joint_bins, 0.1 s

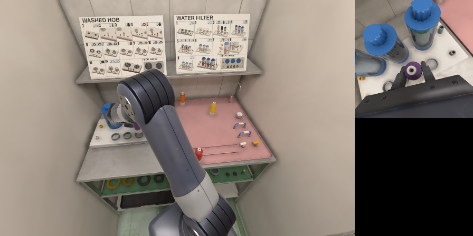R joints -19 41 83 -43 41 81, 620 88 158, 48 -31 -82, -53 -85 1, 39. Torso joints 509. Base. Camera 15 119 738, 64 -30 -70, -43 -90 0

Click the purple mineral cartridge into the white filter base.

127 130 128 126 127 131 67 128 128 128 128
